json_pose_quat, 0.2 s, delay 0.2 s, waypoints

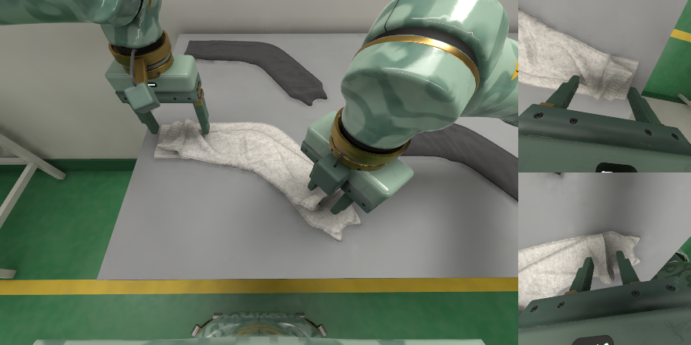R 391 -105 169, -1 1 -100, -80 -60 1, 40. L 523 146 178, -1 0 -100, 0 100 0, 84. Base. Head 0 60. Camera 257 0 471, 50 0 -87, 0 -100 0
{"right": {"position": [0.391, -0.105, 0.169], "rotation": [0.001, -0.894, 0.448, 0.009], "gripper": 0.040}, "left": {"position": [0.523, 0.146, 0.178], "rotation": [0.003, -0.002, -1.000, 0.000], "gripper": 0.084}, "base": [0.000, 0.000, 0.000], "head": [-0.001, 1.048]}

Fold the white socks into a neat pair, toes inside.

{"right": {"position": [0.391, -0.105, 0.170], "rotation": [0.007, -0.895, 0.446, 0.009]}, "left": {"position": [0.518, 0.162, 0.185], "rotation": [0.001, -0.005, -1.000, 0.000], "gripper": 0.047}, "head": [-0.001, 1.046]}
